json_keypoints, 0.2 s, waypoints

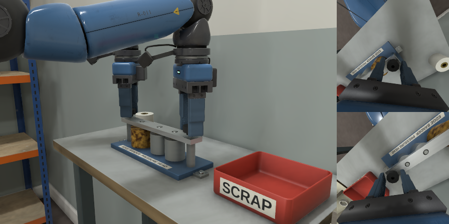R 455 -314 94, 0 0 -100, 54 84 -1, 42. L 480 -91 94, 0 0 -100, 82 57 0, 42. Base. Camera 30 -657 239, 71 67 -21, 69 -73 -1
{"right": {"points": [455.8, -313.6, 214.4, 438.7, -340.1, 94.6, 472.0, -288.0, 94.3]}, "left": {"points": [479.7, -91.5, 213.9, 505.5, -73.4, 93.9, 454.0, -108.7, 93.8]}, "base": [0.0, 0.0, 0.000]}

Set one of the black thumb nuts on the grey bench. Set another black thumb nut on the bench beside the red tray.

{"right": {"points": [455.2, -313.9, 214.3, 438.1, -340.4, 94.4, 471.4, -288.3, 94.1]}, "left": {"points": [479.8, -91.6, 214.2, 505.5, -73.4, 94.2, 454.1, -108.9, 94.1]}, "base": [0.0, 0.1, 0.000]}
